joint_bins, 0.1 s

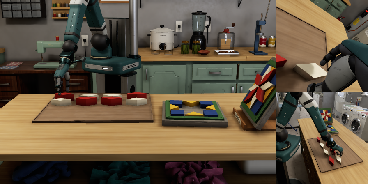R joints -11 20 133 -10 6, 510 106 75, -1 6 -100, 99 11 0, 32, tips 15 14 124, 15 79 125, 6 43 75. Torso joints 653. Base. Camera 1630 1239 506, -82 -50 -27, -52 85 -1

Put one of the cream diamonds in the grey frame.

128 133 124 128 128 86 128 128 128 128 128 128 128 128 128 128 128 128 128
